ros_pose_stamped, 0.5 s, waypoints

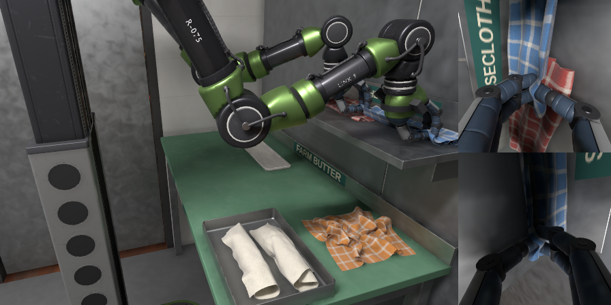R 666 -318 1154, 73 0 -68, 68 0 73, 0, tips 0 -2 144, 12 8 147, -12 9 147. L 667 -102 1164, 73 0 -68, -68 0 -73, 0, tips 0 6 142, 12 -5 146, -12 -5 146. Base. Camera 33 -810 1393, 29 88 -39, 95 -32 -1
right_pose: {position: {x: 0.6656, y: -0.3177, z: 1.1536}, orientation: {x: 0.650, y: 0.647, z: 0.282, w: 0.282}}
right_gripper: {position: 0.0000}
right_thumb: {thumb_x: 0.0000, thumb_y: -0.0021, thumb_z: 0.1437}
right_index: {index_x: 0.0115, index_y: 0.0085, index_z: 0.1472}
right_middle: {middle_x: -0.0115, middle_y: 0.0087, middle_z: 0.1466}
left_pose: {position: {x: 0.6669, y: -0.1022, z: 1.1642}, orientation: {x: -0.648, y: 0.649, z: -0.281, w: 0.281}}
left_gripper: {position: 0.0000}
left_thumb: {thumb_x: 0.0000, thumb_y: 0.0063, thumb_z: 0.1419}
left_index: {index_x: 0.0115, index_y: -0.0052, index_z: 0.1460}
left_middle: {middle_x: -0.0115, middle_y: -0.0052, middle_z: 0.1456}
base: {forward: 0.0000, left: 0.0000, turn_left: 0.000}

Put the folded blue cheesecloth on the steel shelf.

right_pose: {position: {x: 0.6693, y: -0.3179, z: 1.1582}, orientation: {x: 0.646, y: 0.645, z: 0.288, w: 0.290}}
right_thumb: {thumb_x: 0.0000, thumb_y: -0.0103, thumb_z: 0.1457}
right_index: {index_x: 0.0115, index_y: 0.0095, index_z: 0.1472}
right_middle: {middle_x: -0.0115, middle_y: 0.0097, middle_z: 0.1466}
left_pose: {position: {x: 0.6701, y: -0.1016, z: 1.1698}, orientation: {x: -0.644, y: 0.646, z: -0.289, w: 0.291}}
left_gripper: {position: 0.0056}
left_thumb: {thumb_x: 0.0000, thumb_y: 0.0144, thumb_z: 0.1459}
left_index: {index_x: 0.0115, index_y: -0.0132, index_z: 0.1470}
left_middle: {middle_x: -0.0115, middle_y: -0.0133, middle_z: 0.1467}
base: {forward: 0.0000, left: 0.0002, turn_left: 0.000}
